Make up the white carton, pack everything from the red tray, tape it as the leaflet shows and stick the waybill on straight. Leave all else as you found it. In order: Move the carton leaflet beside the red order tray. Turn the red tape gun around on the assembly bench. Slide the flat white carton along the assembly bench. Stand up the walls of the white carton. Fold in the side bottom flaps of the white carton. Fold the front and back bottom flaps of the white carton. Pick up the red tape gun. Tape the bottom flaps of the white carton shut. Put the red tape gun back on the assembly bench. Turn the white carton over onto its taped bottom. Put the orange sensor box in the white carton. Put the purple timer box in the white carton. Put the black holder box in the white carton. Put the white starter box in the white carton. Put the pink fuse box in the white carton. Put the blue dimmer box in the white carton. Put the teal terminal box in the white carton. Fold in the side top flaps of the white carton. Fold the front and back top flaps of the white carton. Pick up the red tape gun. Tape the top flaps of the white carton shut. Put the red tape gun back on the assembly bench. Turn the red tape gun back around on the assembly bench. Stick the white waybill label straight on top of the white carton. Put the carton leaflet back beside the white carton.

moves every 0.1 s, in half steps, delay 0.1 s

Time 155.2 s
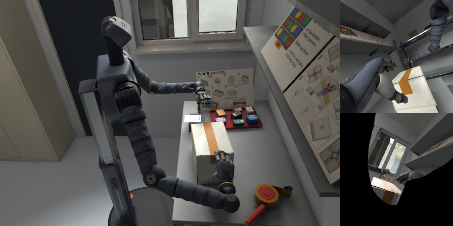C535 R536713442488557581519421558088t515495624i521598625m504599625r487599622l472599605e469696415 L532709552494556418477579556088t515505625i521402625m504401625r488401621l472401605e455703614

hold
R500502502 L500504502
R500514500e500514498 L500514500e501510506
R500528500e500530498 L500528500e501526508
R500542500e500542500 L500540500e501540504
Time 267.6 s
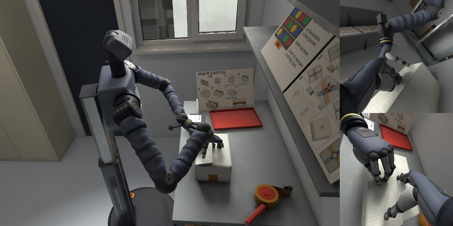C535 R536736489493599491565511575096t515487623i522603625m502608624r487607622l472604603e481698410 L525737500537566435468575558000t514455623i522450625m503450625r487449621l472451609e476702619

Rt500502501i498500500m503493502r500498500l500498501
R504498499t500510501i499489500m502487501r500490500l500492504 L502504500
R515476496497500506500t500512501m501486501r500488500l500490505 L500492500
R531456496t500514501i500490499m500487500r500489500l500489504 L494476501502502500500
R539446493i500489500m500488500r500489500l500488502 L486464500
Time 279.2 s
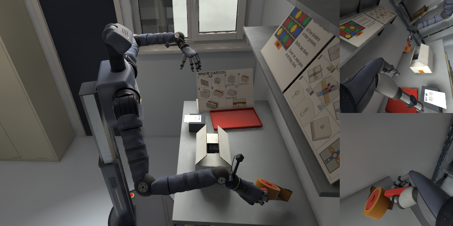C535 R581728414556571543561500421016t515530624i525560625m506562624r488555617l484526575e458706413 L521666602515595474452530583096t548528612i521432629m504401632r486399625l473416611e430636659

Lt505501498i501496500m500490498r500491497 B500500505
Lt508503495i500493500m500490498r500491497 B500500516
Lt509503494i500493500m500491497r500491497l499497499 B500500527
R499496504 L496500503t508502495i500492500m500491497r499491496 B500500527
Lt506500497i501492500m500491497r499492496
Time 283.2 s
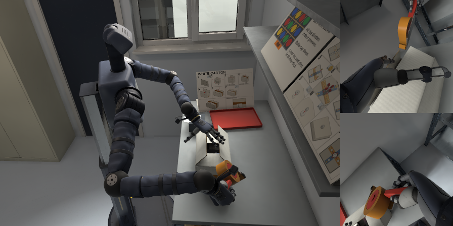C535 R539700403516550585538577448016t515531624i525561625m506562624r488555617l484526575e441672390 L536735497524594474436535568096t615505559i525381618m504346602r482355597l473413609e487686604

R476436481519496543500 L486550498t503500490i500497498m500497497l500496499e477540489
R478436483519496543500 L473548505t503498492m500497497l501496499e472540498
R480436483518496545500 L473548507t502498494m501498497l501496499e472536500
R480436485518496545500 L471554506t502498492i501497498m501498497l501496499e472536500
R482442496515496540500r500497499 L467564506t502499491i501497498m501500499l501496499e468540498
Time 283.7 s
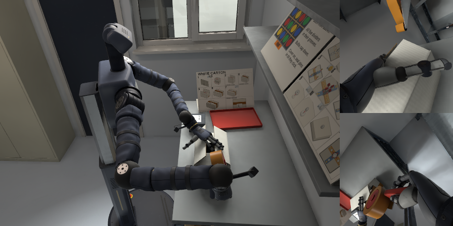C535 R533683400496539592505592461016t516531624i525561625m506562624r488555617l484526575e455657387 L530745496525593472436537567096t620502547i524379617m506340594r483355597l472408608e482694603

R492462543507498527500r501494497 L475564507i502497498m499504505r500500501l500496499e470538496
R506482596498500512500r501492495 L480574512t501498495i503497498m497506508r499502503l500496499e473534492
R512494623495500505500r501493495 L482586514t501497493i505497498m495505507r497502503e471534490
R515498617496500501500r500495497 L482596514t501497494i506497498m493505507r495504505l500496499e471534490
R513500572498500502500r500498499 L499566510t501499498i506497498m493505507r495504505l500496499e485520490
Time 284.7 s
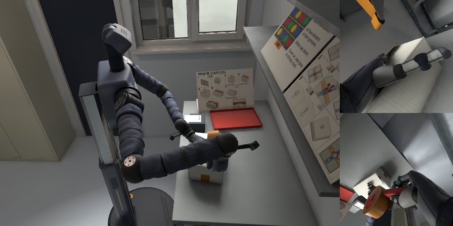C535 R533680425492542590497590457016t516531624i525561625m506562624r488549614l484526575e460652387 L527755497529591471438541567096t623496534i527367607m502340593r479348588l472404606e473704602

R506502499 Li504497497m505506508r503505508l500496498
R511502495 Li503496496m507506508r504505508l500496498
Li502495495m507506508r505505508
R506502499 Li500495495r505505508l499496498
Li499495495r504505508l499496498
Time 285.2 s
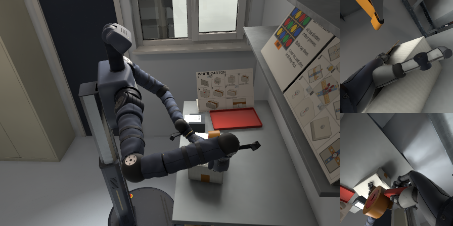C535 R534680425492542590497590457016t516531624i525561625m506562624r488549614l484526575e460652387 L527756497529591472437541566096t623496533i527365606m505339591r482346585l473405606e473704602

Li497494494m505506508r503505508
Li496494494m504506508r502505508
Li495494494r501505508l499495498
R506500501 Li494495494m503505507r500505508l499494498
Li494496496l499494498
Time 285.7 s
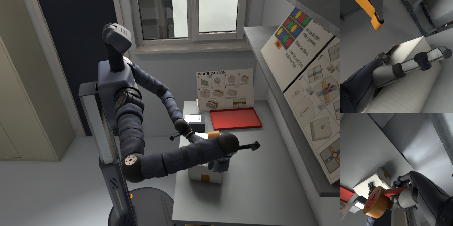C535 R534680425492542590497590457016t516531624i525561625m506562624r488549614l484526575e460652387 L527756497529592472437540567096t623496533i527363604m505339591r481346584l472402605e473704602

R506500503504498501500 L504524502505500511500i494497496m502504506
R508500503 Li494497497l499497498
R507502505 Li495497496r502505508l499496498
R507502505502498500500 Li495497496m503503505r503505508l499496498
R507502505e510506503 Ll499497498
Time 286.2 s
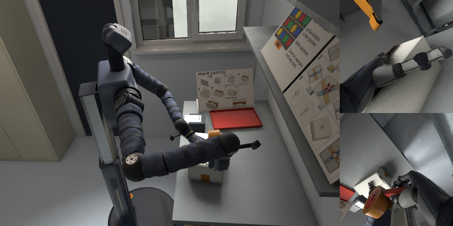C535 R535680427490542590498591458016t516531624i525561625m506562624r488549614l484526575e461651387 L527756497529591472437540567096t623496533i526364605m504339590r480345583l471400604e473704602

R509500507502496500500e512508504 Li495497496r504505508l499497498
R511500507e508500501 Li495496495m503505507r505505508l499497498
R509502507504496501500e510500503 Li496494494m502506508r505504508l499496498
R509502509e510498501 Lm502506508l499495498
R513496510502496500500e510496503 L504522502i496493493m501504507l499494497
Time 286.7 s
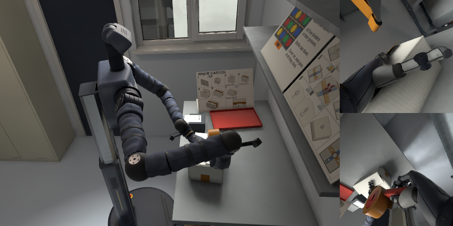C535 R536680430487542590499591458016t516531624i525561625m506562624r488549614l484526575e463651387 L527756497529591472437540567096t623496533i526363604m505339590r483346584l471401605e473704601

R509502509e514502504 Li496494493m501503505r502505508l499494497
R513494510504496501500e514500504 Li496495494m501502504r501505508
R509498509504496501500e508494501 Lm500504507r500505508l499497498
R509496507e508492501 Lr499505508l499497498
R509498507502498500500e510496503 Lr499505508
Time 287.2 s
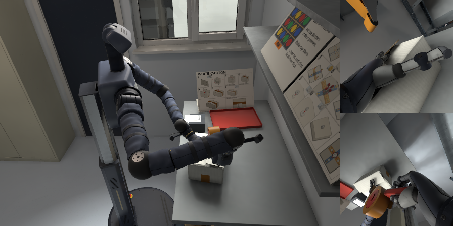C535 R537679432484542589500591457016t516531624i525561625m506562624r488549614l484526575e466650388 L527756497529592472437540567096t623496533i525363604m504335585r481346584l471402605e473704602

R511496506504496501500e512496504 Li497494493m500505509l499494497
R509494505e512496504 Li498494493m501505509l498493497
R510494503502498500500e506492501 Li499494493m501505509r502505508l498492496
R508496503502498500500e506496501 Lm502505509r503505508
R508494499e508504501 Li500494493m503505509r504505508
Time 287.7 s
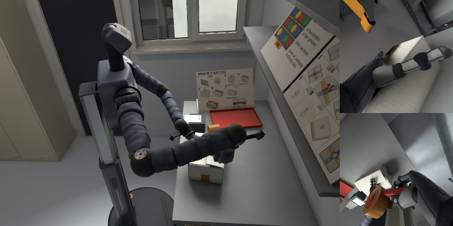C535 R538678434482542589501591457016t516531624i525561625m506562624r488549614l484526575e468648388 L527756497529592472437540567096t623496533i525363604m504334582r481347586l470395602e473704602

R510490499e506496501 Li501494493m503505509r504505508l498497498
R506492497e504490501 Lm503505509l498497498
R505492495e500486498 L504522502i501494494r503505508l498497498
R505494493e498490498 Lr502505508
R505494491e498492498 Lr501505508
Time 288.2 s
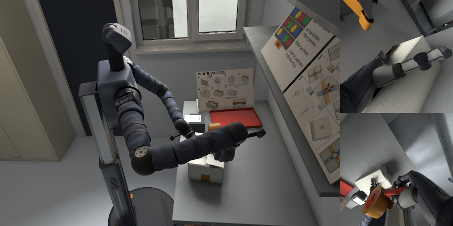C535 R539675433482542589501591458016t516531624i525561625m506562624r488549614l484526575e469645389 L527756497529592472437540567096t623496533i526363604m505334583r482347586l471397603e473703601

R504494488e494490499 Lm501505509l498497498
R504494488502502500500e496486499 Lr500505508
R504496486e494484497 Li500495495m500505508r500505508l498497498
R502498486504504501500e492496497 Li500496496m500505509r500505508l498497498e515488496
R500498486e490498497 Li500497497m499505509r500505508l498497498
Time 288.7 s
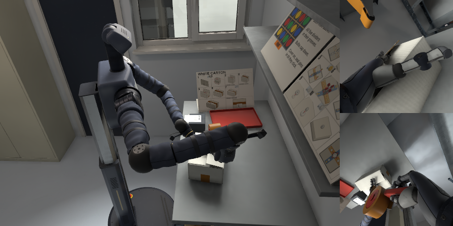C535 R538674430484542589501591458016t516531624i525561625m506562624r488549614l484526575e467642388 L527756497529592472437540567096t623496533i526363605m504336586r481346585l471398603e473704602

R500496486504504501500e489500494 Li499497497l499497498
R498498484502506500500e486502496 Li499497497m500505509r501505508e515488496
R498500484e489502494 Lm501505509r502505508l499497498
R498502486502504500500e489502494
R498504488e488504496 Lm502505509r503505508l499497498e513492496
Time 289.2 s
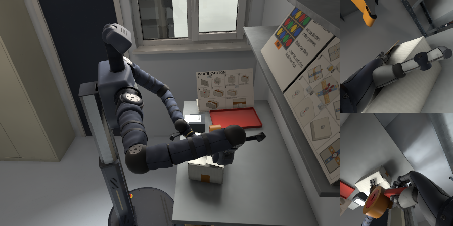C535 R537674427487542590499591458016t516531624i525561625m506562624r488549614l484526575e464642387 L527756497529591472437540567096t623496533i526364605m504336587r481347586l471399604e474704602

R499504490504504501500e490506497 Lm503505508
R499504490504504501500e490506497 Lm503505508l499497499e513490496
R499508490502504502500e492508499 Lm503506508l499497499e513488496
R501504492e492506497 Lm502506508l499497498
R499506494502502500500e492510499 Lm501506508e513490496
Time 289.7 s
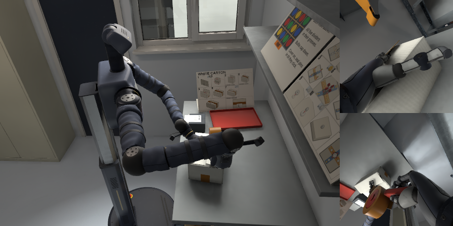C535 R536675424489542590497591458016t516531624i525561625m506562624r488549614l484526575e462644387 L527756497529592472437540566096t623496533i526363604m505339591r482346585l471399604e474704602

R501508496e492510499 Lm500505507r501505508l499497498
R502508498504502501500e494510499 Lm499505507e513488496
R500510498e494508501 Li498497497m498504506r500505508
R502506498502502498500e494510499
R502508498e496512499 Lm498503505e513494496
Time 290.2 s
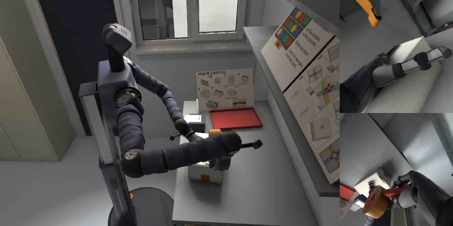C535 R535678424491542590497591458016t516531624i525561625m506562624r488549614l484526575e460647387 L527756497529591472437540567096t623496533i526362604m504339591r481347585l470399604e474704602

R502506500e498510502 Li498497497m498503505
R504506502e498506502 Li499497497m498504506r502505508
R504508501e500506502 Lm499505508
R504506501e500510502 Li500497497m501506508r503505508
R504506501e500508500 Lr503505508l499497498
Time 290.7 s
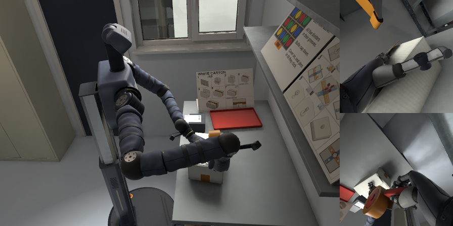C535 R534679425491542590497591458016t516531624i525561625m506562624r488549614l484526575e460649387 L527756497529592472437540567096t623496533i526361602m503339592r481347586l471399604e474703602

R504506502e500510502 Li500497497m503506508r503505508
Li500497497m503506508
R504502501 Lm504505507
R504504501 Lr502505508
Lm504504506r501505508
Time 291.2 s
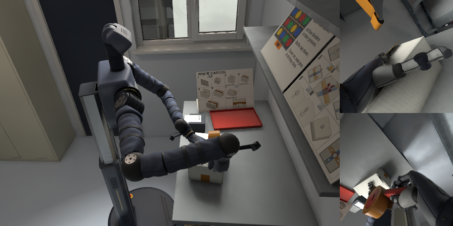C535 R534680425491542590497591458016t516531624i525561625m506562624r488549614l484526575e460650387 L527756497529591472437540567096t623496533i527361602m504340592r482347586l471399604e473704601

hold
Lr500505508
hold
Li499497497m502505507
Lm502506508r500505508
hold
Li499497497m501506508
R504502499 Lm501505507r501505508
Lr502505508
Lm502504506
Lm502503505r503505508
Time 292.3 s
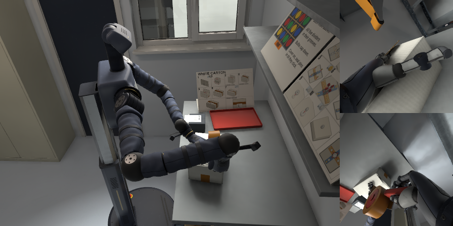C535 R534680425491542590497591458016t516531624i525561625m506562624r488549614l484526575e460650387 L527756497529591472437540567096t623496533i526360602m504339591r482347586l471399604e473704601

hold
R504500502 Lm502504506
R509498539500500502500 Lm502505508r502505508
R515496591494500501500 Lm501506508
R518492623490500503500 Lm501506508r501505508
R518492629488500502500 Lm501506508
R518488625486500502500 Lm501506508
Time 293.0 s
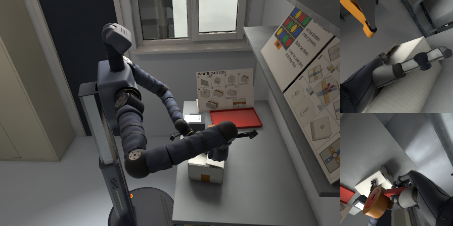C535 R536680444491548587496587451016t516531624i525561625m506562624r488549614l484526575e469643388 L527756497529591472437540567096t623496533i526361602m505340592r482347586l471399604e473703601

R518488623486500502500e578434534
R518486625484502502500 Lm500505507
R520484626482502502500 Li500497497
R518486627481500504500
R520486628481500504500 Lm500504506
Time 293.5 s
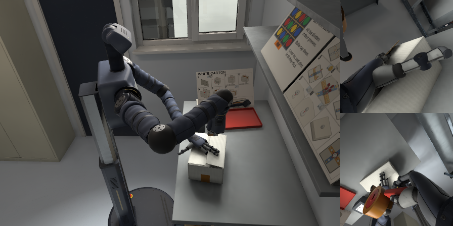C535 R540677478490563577494577436016t516531624i525561625m506562624r488549614l484526575e492624403 L527756497529591472437540567096t623496533i526361602m504340592r481347586l471399604e473704602

R520486626480500501500e590426616
R520488626480500501500 Lm500504506
R520494628477500503500
R518504627473500503500
R518514625471500502500e554474672 Lm500505507
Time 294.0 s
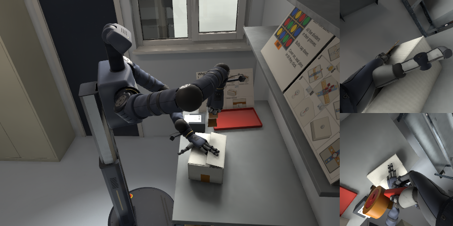C535 R544675511488578561492560421016t516531624i525561625m506562624r488549614l484526575e514609439 L527756497529592472437540567096t623496533i526361602m504339591r481347586l471399604e474704602

R518518625471500504500 Lr502505508
R516532607469500504500 Lm500505508
R513550584469500502500 Lm500505507
R512564562471500502500 Lm500506508
R510568550473500503500
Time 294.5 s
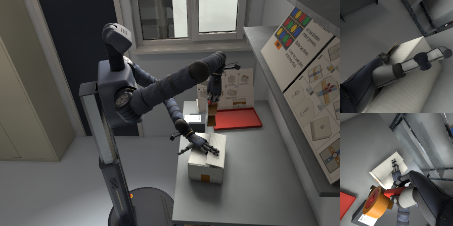C535 R547687540485593532491531405016t516531624i525561625m506562624r488549614l484526575e521614481 L527756497529592472437540567096t623496533i526361602m504339591r481347586l471399604e474703601

R506548529484500502500 Li501497497
R505520511494500499500 Lm501505507
Lm501504506
Lm501503505r501505508
hold
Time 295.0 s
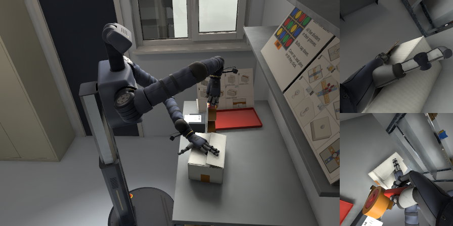C535 R547693544484596524490523403016t516531624i525561625m506562624r488549614l484526575e521620491 L527756497529592472437540567096t623496533i526360602m505339591r482347586l471399604e473703601

Li500497497
L501520504m500504507
L501506504505500509500m500505508r500505508
L502492502i500497497
R502498498500500500500 L502482502501500504500i500497497m500505508
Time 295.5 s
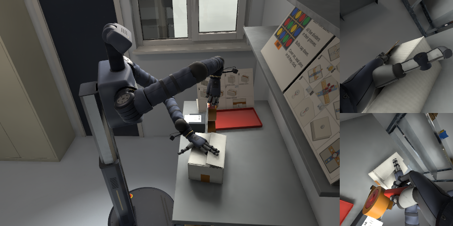C535 R548693544484596524490523403016t516531624i525561625m506562624r488549614l484526575e521619491 L527755497528592473437539567096t623496533i526361603m504337589r481347586l471400604e475702602

L502474502m501506508r501505508l499497499
L500470502i499497497m501506508r502505508
L498466502502500498500i499497497m502506508r503505508
L496466499i498497497m502505507r504505508l499497499
L498464500501502496500i498497497m502504505r505505508
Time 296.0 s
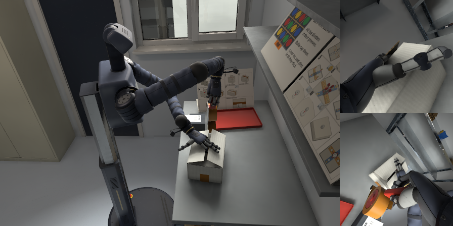C535 R548693544484596524490523403016t516531624i525561625m506562624r488549614l484526575e521619491 L527748497527592473436539566096t623496533i527363605m504342596r481348588l471404606e477699604

L498464498i496497497m502503505r505505508
L498458498501500496500i494497497m502503504r505506507l499496499
L498446498i494497497r504505507l499496499e517476508
L500436500i494497497m501506508r502506507e523468509
L500434500501500496500i494497497r500506507e523466507
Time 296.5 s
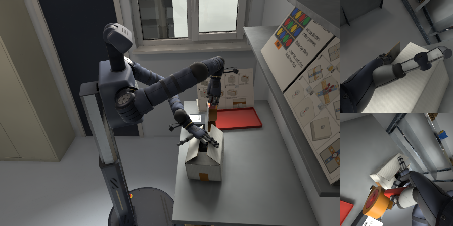C535 R548693544484596524490523403016t516531624i525561625m506562624r488549614l484526575e521619491 L527736497528592472437540567096t623496533i527371611m505344598r484352594l471404606e481693606

L500444500i494497497m501506507r498505506
L498468500i495495496r497505505l500496499
L498488500i495492494r497503503l500496499
Li495492494m502505505r498501500
Lm503505505r500499498l500496499
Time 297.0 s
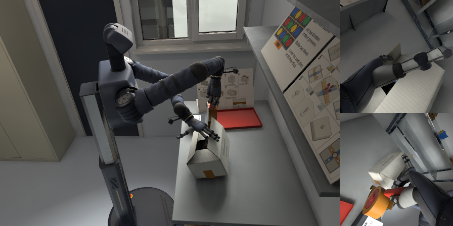C535 R548693544484596524490523403016t516531624i525561625m506562624r488549614l484526575e521619491 L527727497528592472437540566096t623496533i525374613m504348603r480357600l471404606e484689607

Lm504503504r503496496l500496499
Lm504503503r506497497
Li495493494m505503503r507499500
L502500498m505502503r505500501l500496499
L511506495m504503503r501501502l500496499
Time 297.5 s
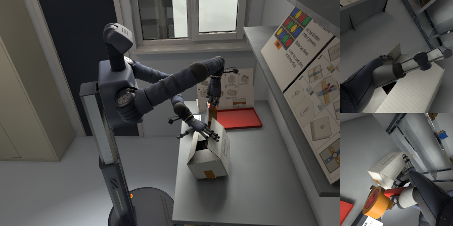C535 R548693544484596524490523403016t516531624i525561625m506562624r488549614l484526575e521619491 L527727497529592472437540567096t623496533i521368608m508350605r487354596l471402605e484689607

L519518496i502493494m499498498r497500500l499496498
L525522495i505493494m496497497r495498497l499497498
L525524493i505494494r496498497l499497498
L523524493i503496495l499497498
L523524495i502496495m499499498r499497497l499496498
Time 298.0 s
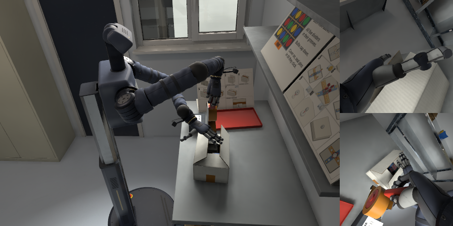C535 R548693544484596524490523403016t516531624i525561625m506562624r488549614l484526575e521619491 L533732496529592472437540567096t623496533i525360601m505346602r483355597l471399604e484690603

L521522495m500498497
L519522494m500499498
L519522496m500501501r500501502l499497498
L518522498i500501502r500503503l499497498
L516524498i499503504m500502503l499497498
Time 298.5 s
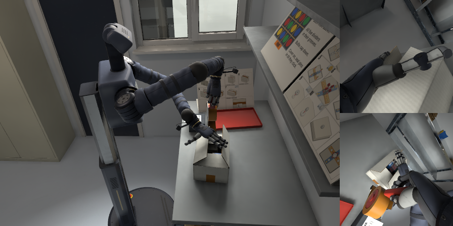C535 R548693544484596524491523403016t516531624i525561625m506562624r488549614l484526575e521619491 L538737494530591471438542566096t623496533i528353592m505345600r482353595l470396602e484692600

L514526498i498504506m499504505r500501501l499497498
L512526498i497506507m499505506r500502503l499497498
L512524498m498507508l499497498
L512524498i497505506r500502502l499497498
L508524499i497506507m499507507r501500500l499497498
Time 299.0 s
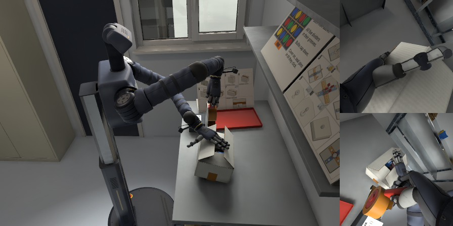C535 R548693544484596524491523403016t516531624i525561625m506562624r488549614l484526575e521619491 L541740493531590469439544566096t623496533i527354594m504346601r482355598l469395602e483694598

Lm500506507r501499498l498497498
Lm501506506
Lm502505505
Li498506507
Lm503504505r500500501
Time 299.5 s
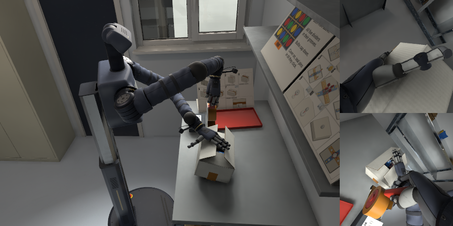C535 R547693544484596524491523403016t516531624i525561625m506562624r488549614l484526575e521619491 L541740493532589469440545566096t623496533i527354594m504347602r483355596l468394601e483695598

L502518502i499506507m503503504l498497498
L496518503m503503504
L491516505m503503504e510488501
L489514505i498506507r499499498
L487512504i497506507m501505505r498498497l498497498
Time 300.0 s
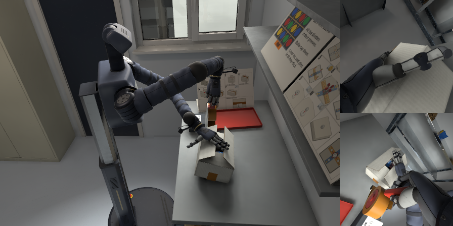C535 R548693544484596524491523403016t516531624i525561625m506562624r488549614l484526575e521619491 L539740494531590469439544566096t623496533i528354594m506345601r483354597l468393601e483695600

L488510502i496506506m500503503r498499498
L488508502i495506507m499502502r500501501
L488506502i495505506m498502502r501502503l498497498
L489504505i495504504
L489500505i496505506
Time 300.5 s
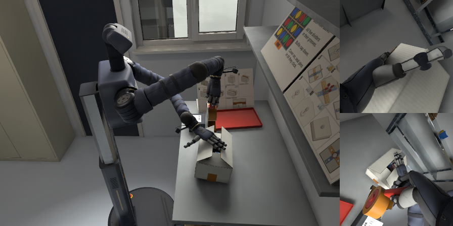C535 R548693544484596524490523403016t516531624i525561625m506562624r488549614l484526575e521619491 L535741494530591470438542566096t623496533i525357597m503347602r482354596l466392600e482695601

L488494502i500502502m501502502l498497498
L483492504i503499500m503501502
L481486504i504497497m504502502l498498498
L479480503m506502503r500500499l498498498
L478474501i501498497m505502502l498498498
